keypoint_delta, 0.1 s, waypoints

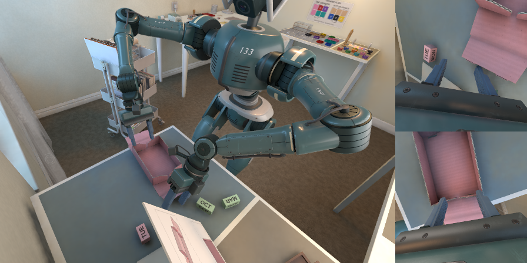R -158 542 537, 22 91 -34, -82 -2 -58, 61. L -18 558 297, -39 87 -31, 67 50 55, 58. Base. Camera 1375, 6 67 74, 100 -9 0

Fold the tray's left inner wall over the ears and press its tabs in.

R499513498507499511500504505 L493489511500500501500500501 B499500500
